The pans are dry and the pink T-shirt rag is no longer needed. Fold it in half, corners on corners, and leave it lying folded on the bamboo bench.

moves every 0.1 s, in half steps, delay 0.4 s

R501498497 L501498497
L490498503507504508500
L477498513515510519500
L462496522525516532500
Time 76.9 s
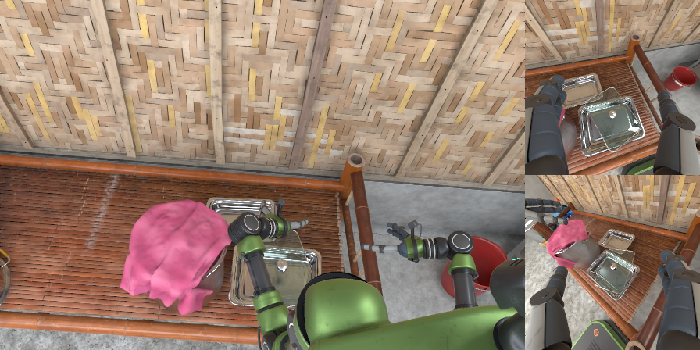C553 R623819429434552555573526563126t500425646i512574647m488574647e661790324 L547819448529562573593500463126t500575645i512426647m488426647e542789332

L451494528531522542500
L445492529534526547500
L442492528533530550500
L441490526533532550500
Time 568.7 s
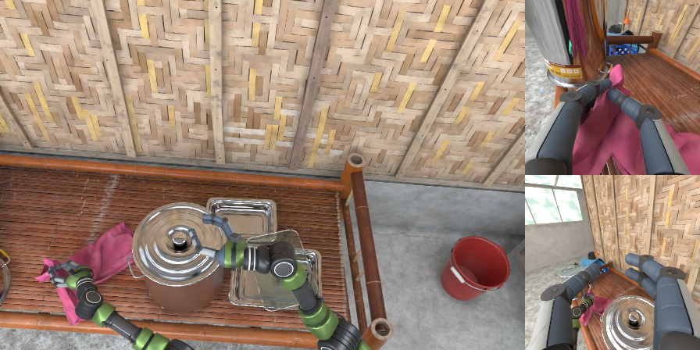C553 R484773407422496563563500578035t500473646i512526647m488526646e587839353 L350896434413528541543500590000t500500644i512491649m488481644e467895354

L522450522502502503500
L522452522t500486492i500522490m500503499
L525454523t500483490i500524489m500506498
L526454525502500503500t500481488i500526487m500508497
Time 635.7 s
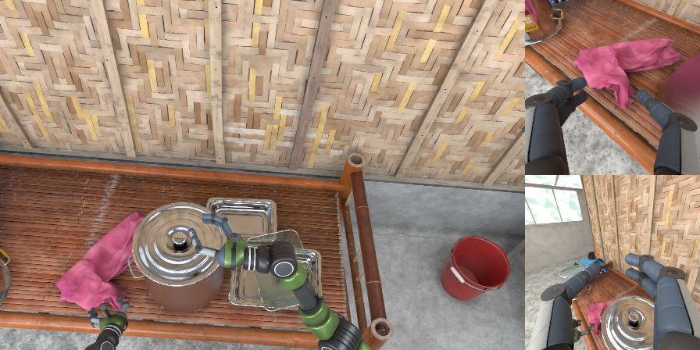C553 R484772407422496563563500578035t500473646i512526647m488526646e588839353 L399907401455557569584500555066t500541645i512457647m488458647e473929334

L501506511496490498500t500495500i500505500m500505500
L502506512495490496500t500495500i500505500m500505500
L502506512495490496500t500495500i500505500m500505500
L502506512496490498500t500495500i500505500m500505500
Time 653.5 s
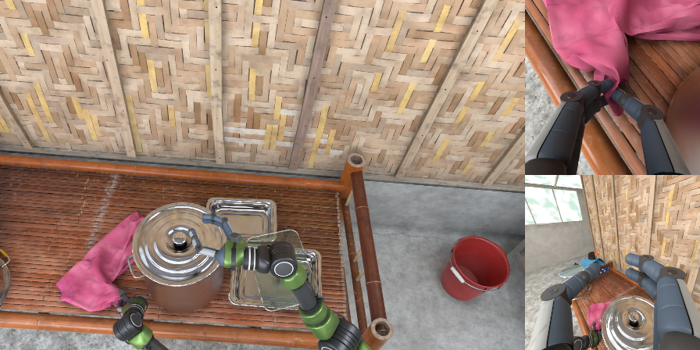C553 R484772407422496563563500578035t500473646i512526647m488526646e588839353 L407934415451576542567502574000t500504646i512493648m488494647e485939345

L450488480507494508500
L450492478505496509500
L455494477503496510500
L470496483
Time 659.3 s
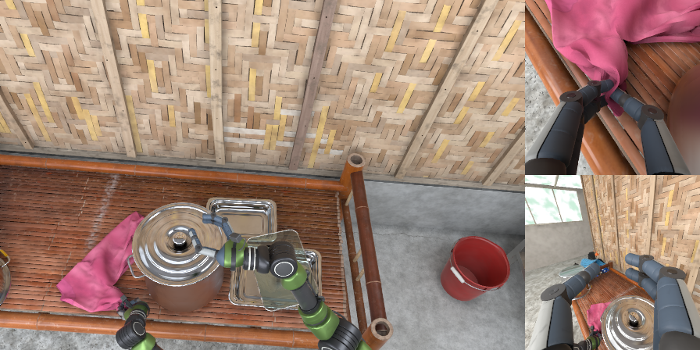C553 R485772407422496563563500578035t500473646i512526647m488526646e588839353 L409937413449572547568500573000t500505644i512493646m488493646e489945341

Li500494500
Lt500501500
hold
hold
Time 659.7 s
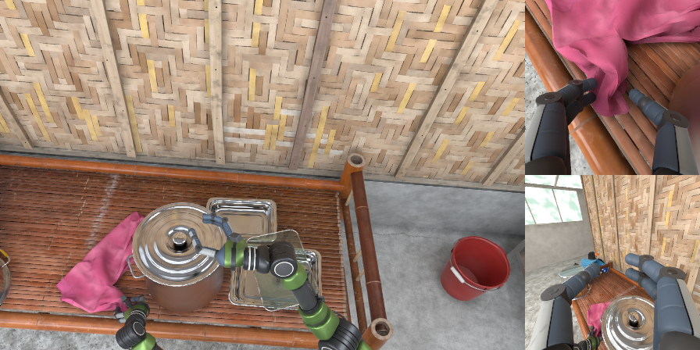C553 R485772407422496563563500578035t500473646i512526647m488526646e588839353 L409937413449572547568500573053t500536646i512466647m488466647e489945341

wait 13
L496474493t500507500i500493500m500493500
L492450486t500516500i500484500m500484500
L488430479501502502500t500518500i500481500m500481500
L486430476504504502500
L485432474506508506500
L482436473509512508500
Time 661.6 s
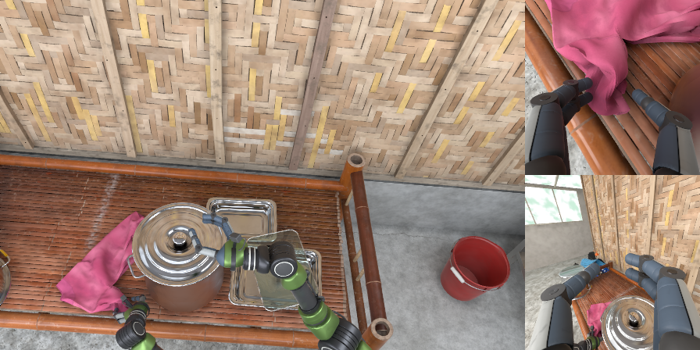C553 R484773407422496563563500578035t500473646i512526647m488526646e588839353 L408936413449572547568500573062t500540646i512461647m488461647e488943342

L481440471510516510500t500501500
L480444470513520511500
L481448467513520511500
L480448465512520509500
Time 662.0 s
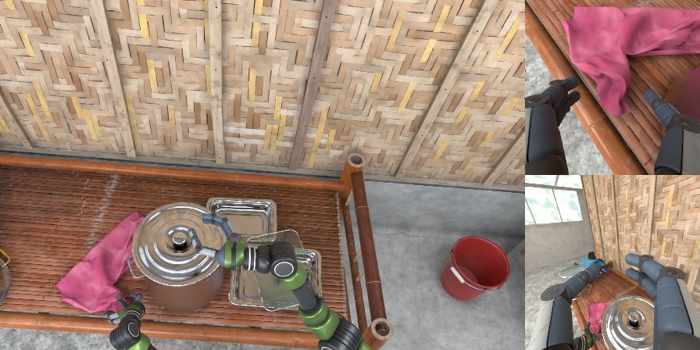C553 R484772407422496563563500578035t500473646i512526647m488526646e588839353 L406924409449570550570500571093t500556646i512445647m488445647e482938340

L478450466510520510500
L478452466509522508500
L479458468511522507500
L480464470510520506500
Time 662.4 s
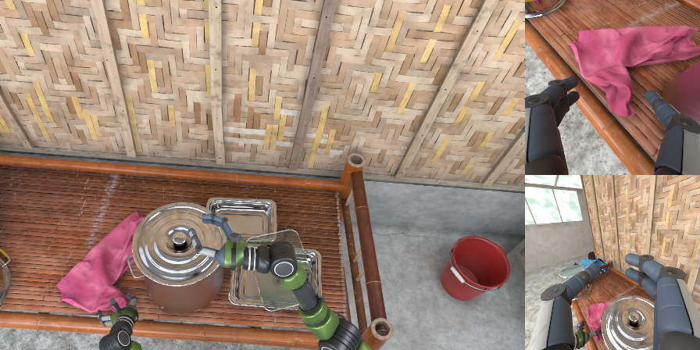C553 R484772407422496563563500578035t500473646i512526647m488526646e588839353 L402915404451563561578500563094t500556646i512445647m488444647e477934336

L488476479
hold
hold
L499498498
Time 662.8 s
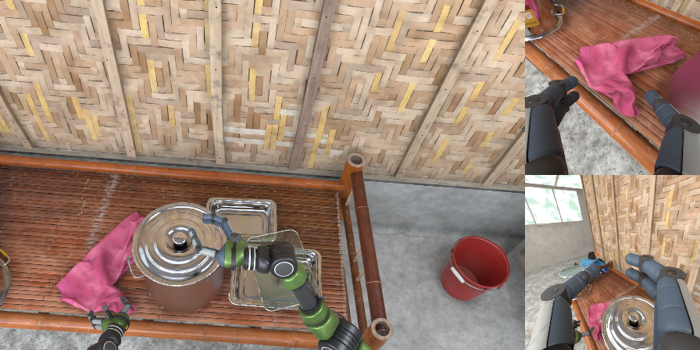C553 R484772407422496563563500578035t500473646i512526647m488526646e588839353 L398906398457556571586500551094t500556646i512445647m488444647e472929332

hold
hold
hold
hold
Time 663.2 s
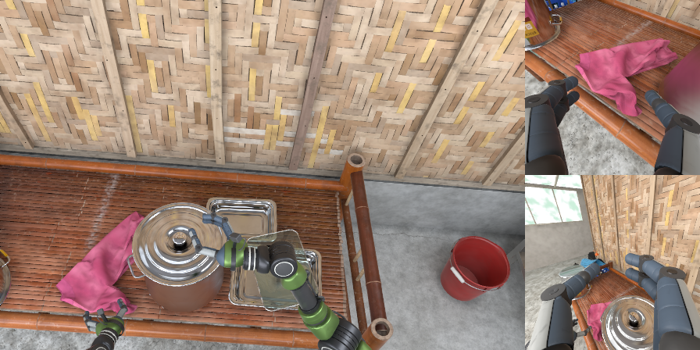C553 R485772407422496563563500578035t500473646i512526647m488526646e588839353 L398905397459554573587500549094t500556646i512445647m488444647e471927331

L504502502t500496500i500504500m500504500
L504506507499498498500
L503510510496496498500t500496500i500504500
L503510510496494498500t500496500i500504500m500504500
L504510511t500496500i500504500m500504500
L506510510497496499500t500496500i500504500m500504500
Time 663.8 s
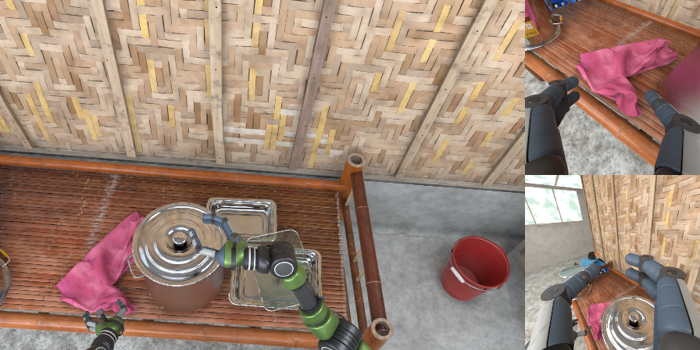C553 R484772407422496563563500578035t500473646i512526647m488526646e588839353 L398906398459555573587500550088t500553646i512448647m488448647e471928331

L503508510497496499500t500496500i500504500m500504500
L503508510496494498500t500496500i500504500m500504500
L503508510t500496500i500504500m500504500
L503508510498494497500t500496500i500505500m500504500
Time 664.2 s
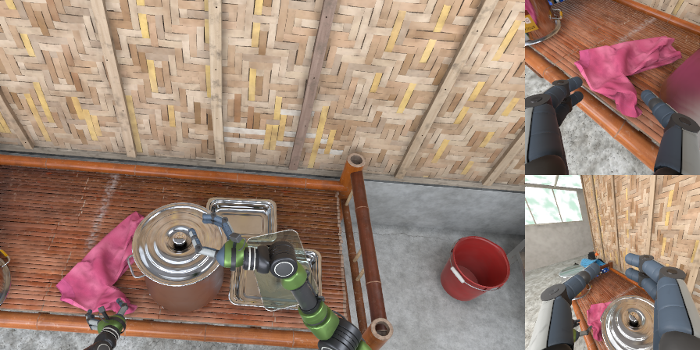C553 R484772407422496563563500578035t500473646i512526647m488526646e588839353 L398908400457557570585500552080t500549646i512452647m488452647e472929333

L503508510t500495500i500505500m500505500
L503510510497494499500t500495500i500505500m500505500
L505510509496494498500t500495500i500505500m500505500
L505510509t500495500i500505500m500505500
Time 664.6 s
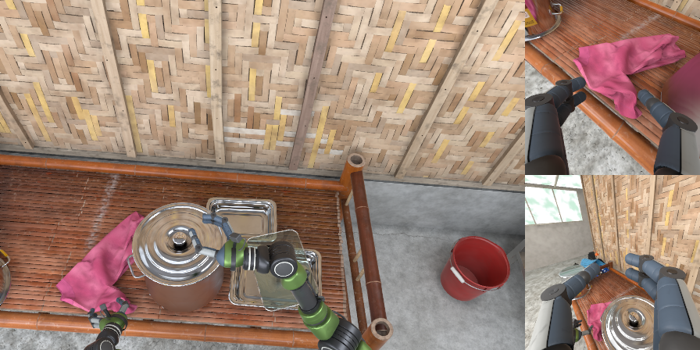C553 R484772407422496563563500578035t500473646i512526647m488526646e588839353 L398910402456559568584500554071t500544646i512456647m488456647e473930334

L503510510496496498500t500495500i500505500m500505500
L503510510497496499500t500495500i500505500m500505500
L504510511497494499500t500495500i500505500m500505500
L504508511497494499500t500495500i500505500m500505500
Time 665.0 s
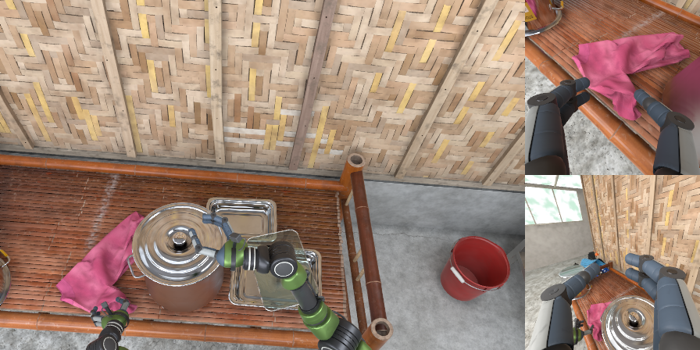C553 R485772407422496563563500578035t500473646i512526647m488526646e588839353 L399912403455560566582499557060t500539646i512462647m488461647e474931335

L503508510496494498500t500495500i500505500m500506500
L503508510t500494500i500506500m500506500
L503510510498496497500t500494500i500506500m500506500
L503510510496496498500t500494500i500506500m500506500
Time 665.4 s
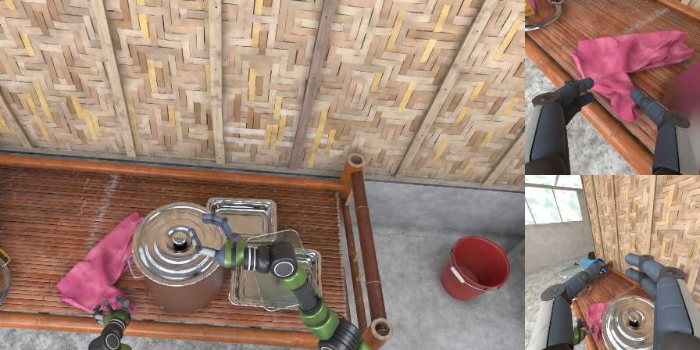C553 R484772407422496563563500578035t500473646i512526647m488526646e588839353 L399914406453562563580500560047t500532646i512468647m488468647e475932337

L503510510496494498500t500494500i500506500m500506500
L504508511t500494500i500506500m500506500
L503508510497494499500t500494500i500506500m500506500
L503510510497494499500t500494500i500506500m500506500
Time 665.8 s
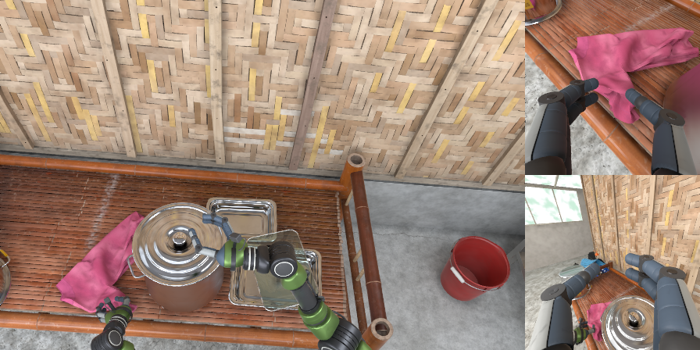C553 R484772407422496563563500578035t500473646i512526647m488526646e588839353 L399916407453564561579500562034t500526646i512474647m488474647e476932338

L505510509496494498500t500494500i500506500m500506500
L506510510t500494500i500506500m500506500
L504514511t500494500i500506500m500506500
L505520513t500494500i500506500m500506500
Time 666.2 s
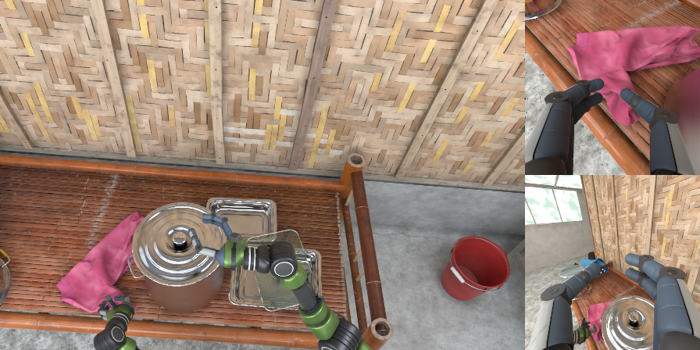C553 R485772407422496563563500578035t500473646i512526647m488526646e588839353 L400919409451566557576500565018t500517646i512482647m488482647e477933340

L506524515t500494500i500506500m500506500
L507526517t500494500i500506500m500506500
L507526517i500506499m500506499
L509526516t500492496i500507497m500507497
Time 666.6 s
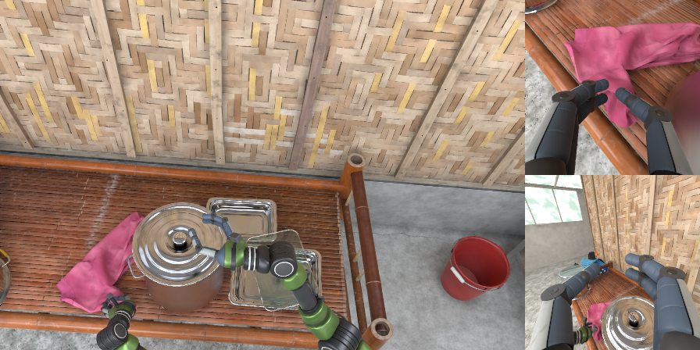C553 R484772407422496563563500578035t500473646i512526647m488526646e588839353 L400922412451567556576500565004t500510646i512489647m488489647e479934341

L510524517t500485492i500512494m500512494
L513522518t500478486i500518491m500518491
L514520520t500482489i500515493m500515493
L513522518t500489494i500510496m500510496
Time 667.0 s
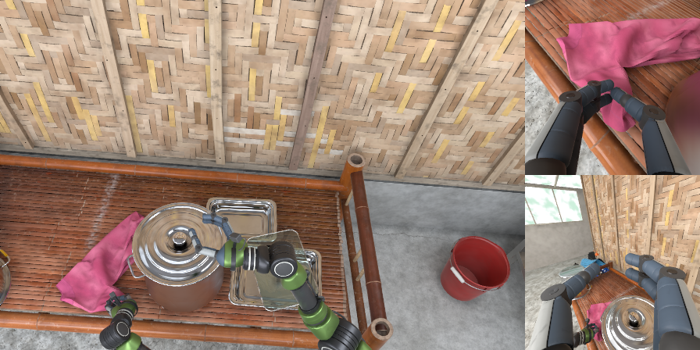C553 R484772407422496563563500578035t500473646i512526647m488526646e588839353 L401927415451567556576500565000t500504645i512495646m488495646e481936342

L514522517t500495498i500504498m500504498
L514522517t500487493i500511495m500511495
L512524514t500477485i500519489m500519489
L510526510t500476484i500520489m500520489
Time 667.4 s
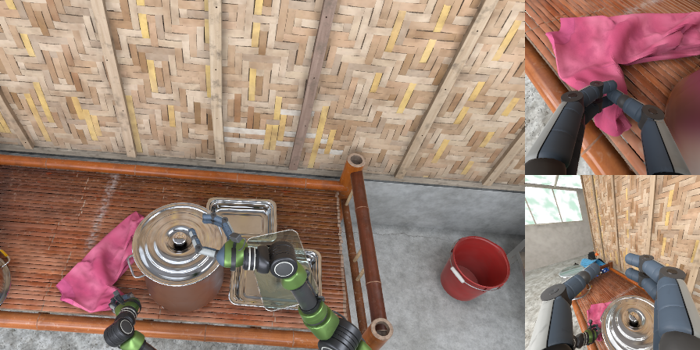C553 R485772407422496563563500578035t500473646i512526647m488526646e588839353 L403930418451567556576500565000t500501643i512497645m488497645e483938343

L508530507
L507528505
L505518501t500480486
hold
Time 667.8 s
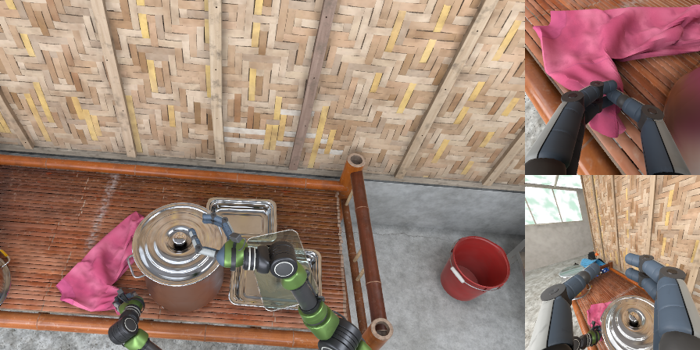C553 R485772407422496563563500578035t500473646i512526647m488526646e588839353 L405936421451567556576500565000t500499642i512499645m488499645e486940343

L502502499
hold
hold
hold
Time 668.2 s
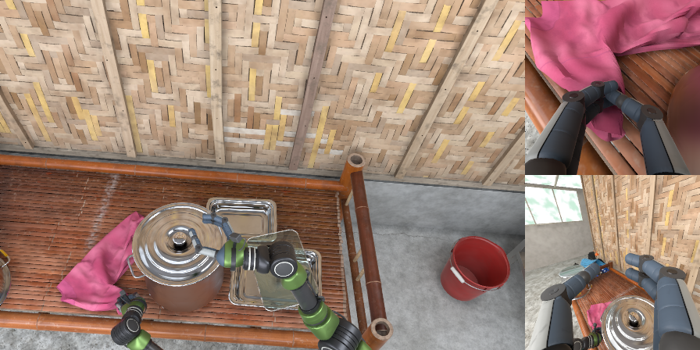C553 R485772407422496563563500578035t500473646i512526647m488526646e588839353 L406939421451567556576500565000t500499642i512499645m488499645e487942343

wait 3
L502476499t500484490i500513493m500513493
L502452499t500510502i500489502m500489502
L502434499t500540506i500459504m500458504
L501428497t500555504i500451503m500451503
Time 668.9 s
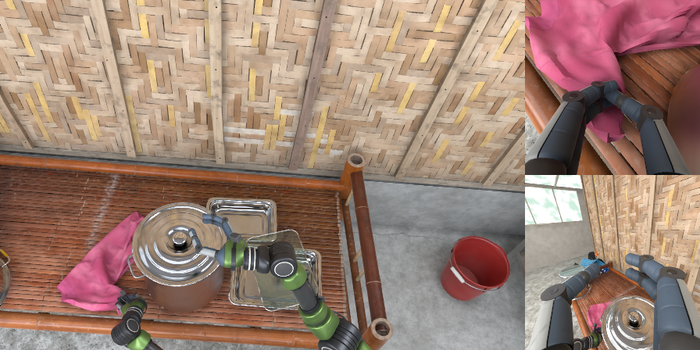C553 R485772407422496563563500578035t500473646i512526647m488526646e588839353 L406939421451567556576500565000t500499642i512499645m488499645e487942343

L499430489
L495432480504502502500t500527497i500474497m500475497
L493440467505506504500
L490446458507508505500i500493498
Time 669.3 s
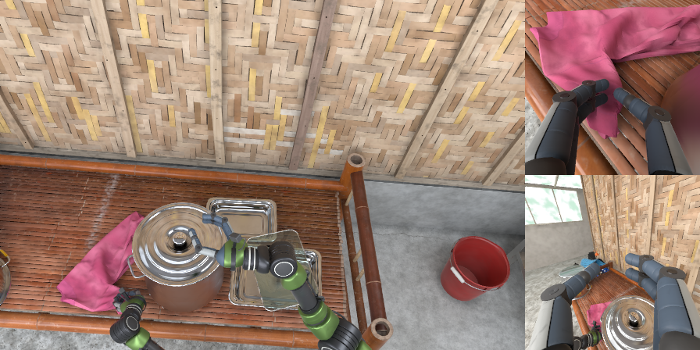C553 R485772407422496563563500578035t500473646i512526647m488526646e588839353 L406930421451567556576500565047t500532648i512467650m488467650e485939344

L487450452507510505500
L485452449508510507500t500501500
L485454449508510507500
L482454448508512507500
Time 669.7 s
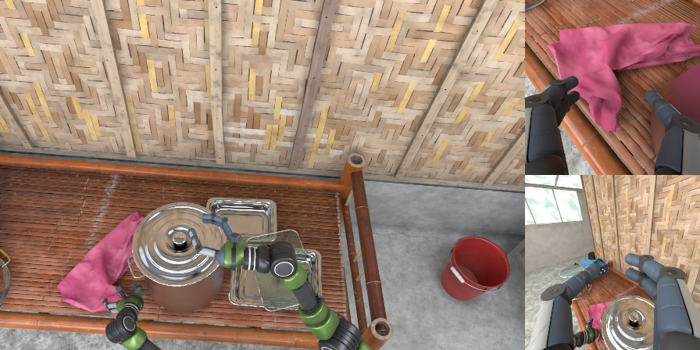C553 R484772407422496563563500578035t500473646i512526647m488526646e588839353 L405920417452565559577500563098t500558645i512443647m488443647e481935343

L481456446507514505500
L480460445507514505500
L478464446507516505500
L481470451507516505500
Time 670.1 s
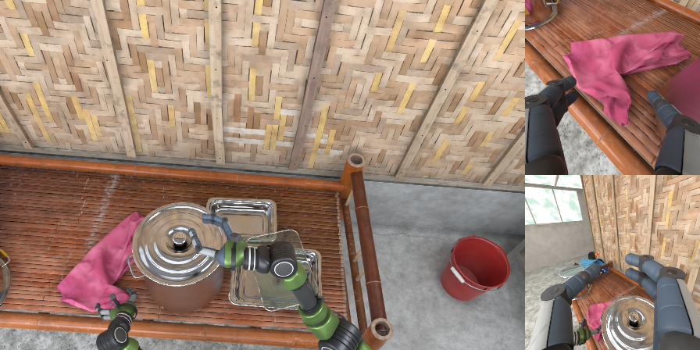C553 R484772407422496563563500578035t500473646i512526647m488526646e588839353 L402912408453560565581500558099t500559645i512442646m488442647e477933338

L487480466
L494490481
hold
hold
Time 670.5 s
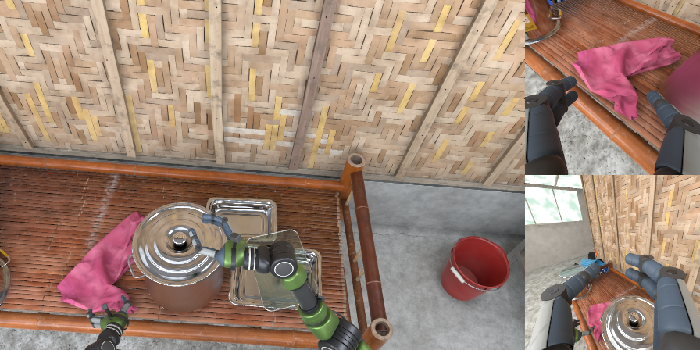C553 R484772407422496563563500578035t500473646i512526647m488526646e588839353 L398906399458555572586500551099t500559645i512442646m488442647e472928332

hold
hold
hold
hold
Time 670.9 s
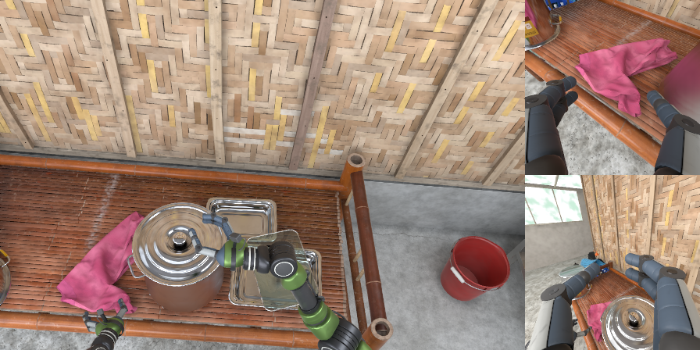C553 R485772407422496563563500578035t500473646i512526647m488526646e588839353 L398905397459555573587500549099t500559645i512442646m488442647e471927331

hold
hold
L502496499
hold
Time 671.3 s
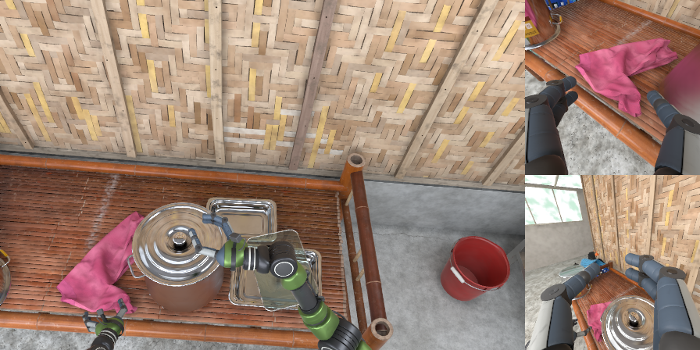C553 R484772407422496563563500578035t500473646i512526647m488526646e588839353 L397905397459555573587500549099t500559645i512442646m488442647e471927331

hold
hold
hold
hold
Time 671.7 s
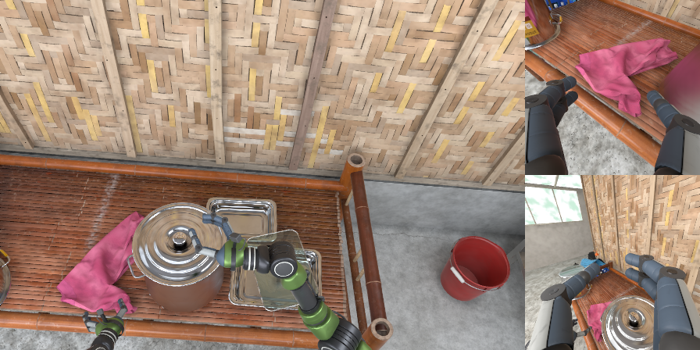C553 R484772407422496563563500578035t500473646i512526647m488526646e588839353 L397905397459555573587500549099t500559645i512442646m488442647e471927331

done
